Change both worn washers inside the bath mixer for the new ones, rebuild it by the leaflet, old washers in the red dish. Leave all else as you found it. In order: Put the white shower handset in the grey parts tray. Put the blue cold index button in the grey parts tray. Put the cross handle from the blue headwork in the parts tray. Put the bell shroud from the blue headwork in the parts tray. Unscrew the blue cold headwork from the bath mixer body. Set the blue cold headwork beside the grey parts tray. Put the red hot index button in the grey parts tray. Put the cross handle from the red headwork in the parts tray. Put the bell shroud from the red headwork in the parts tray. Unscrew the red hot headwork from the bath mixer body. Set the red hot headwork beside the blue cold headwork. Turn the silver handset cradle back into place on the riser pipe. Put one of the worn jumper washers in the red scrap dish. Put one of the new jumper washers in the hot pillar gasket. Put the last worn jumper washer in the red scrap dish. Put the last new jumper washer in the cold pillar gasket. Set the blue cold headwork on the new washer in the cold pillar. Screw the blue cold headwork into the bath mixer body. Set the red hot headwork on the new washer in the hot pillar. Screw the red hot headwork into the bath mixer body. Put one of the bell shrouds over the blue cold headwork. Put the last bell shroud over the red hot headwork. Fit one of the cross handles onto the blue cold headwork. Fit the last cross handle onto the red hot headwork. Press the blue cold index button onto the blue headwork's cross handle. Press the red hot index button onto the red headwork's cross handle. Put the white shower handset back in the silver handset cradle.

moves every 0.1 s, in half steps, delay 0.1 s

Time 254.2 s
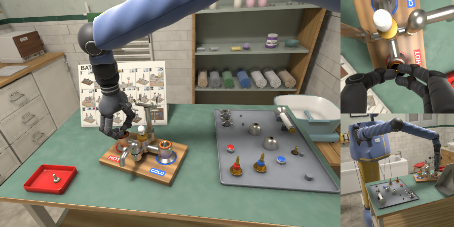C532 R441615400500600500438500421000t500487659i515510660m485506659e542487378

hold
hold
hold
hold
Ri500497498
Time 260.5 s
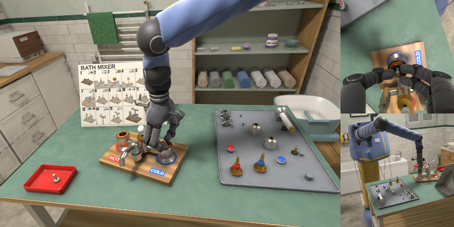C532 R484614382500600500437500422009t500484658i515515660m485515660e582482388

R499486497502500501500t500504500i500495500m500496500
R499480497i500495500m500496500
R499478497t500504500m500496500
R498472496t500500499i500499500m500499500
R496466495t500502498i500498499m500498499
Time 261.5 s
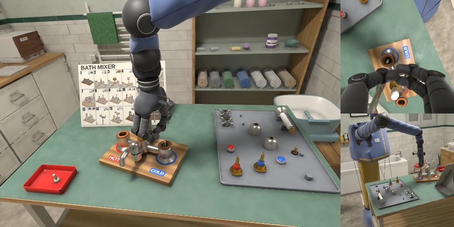C532 R475600375499600501431500428000t500492657i515507659m485507659e577475386

R400490448500546500500e405508478
R398492454499548502500e399490467
R398496458499550502500e399498464
R394500463502552501500e401524468
R393506468502552501500e403528465
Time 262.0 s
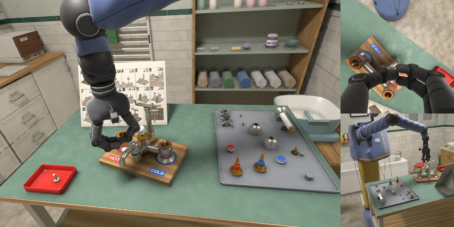C532 R448597362500600500407500465000t500492657i515507659m485507659e549474378

R392510474501552503500e399510452
R391512478501550503500e400514448
R389516484501548503500e403536450
R390522490501546503500
R393528497502540501500
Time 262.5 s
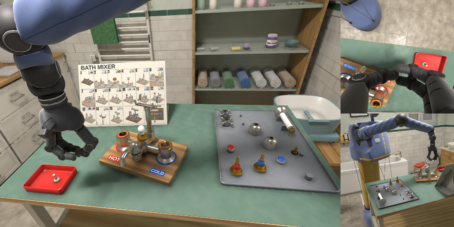C532 R418601356500600500401501513000t500492657i515507659m485507659e522480365

R397534502502536501500
R403540506502524504500
R414548511503510502500
R437548510503502502500e431552435
R461540507e462564467
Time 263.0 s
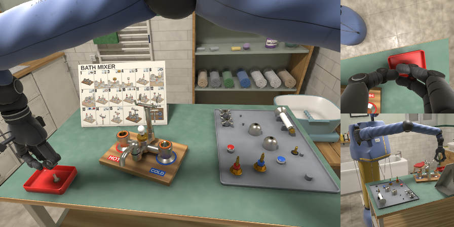C532 R390612357501600499408501539000t500492657i515507659m485507659e496496347

R485528507e486574493
R501522506e496562502
R503512502e498538499
Re497520498
hold
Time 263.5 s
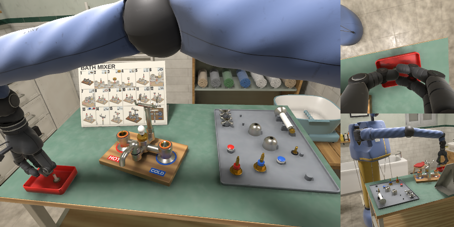C532 R385620359500600500408500539000t500492657i515507659m485507659e491510343

hold
hold
hold
hold
R506498499
R507498500
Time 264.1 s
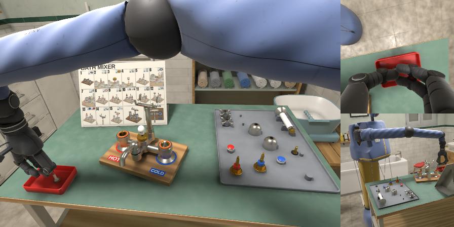C532 R385620358499600500408499539000t500492657i515507659m485507659e491510343

hold
hold
hold
R514474500e508476506
R528452505500498500500t500497500i500503500m500503500e522438520
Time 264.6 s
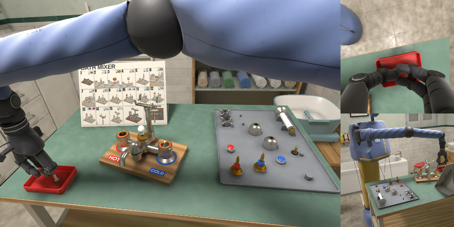C532 R385620359499600500408499539000t500492657i515507659m485507659e492510344

R555442511500490500500t500493501i500507501m500507501e546422542
R578442517500482500500t500491502i500509501m500509501e567420558
R594458519498478499500t500493501e577430561
R598460524498474499500e584434558
R599470522498472499500m500501500e587454557
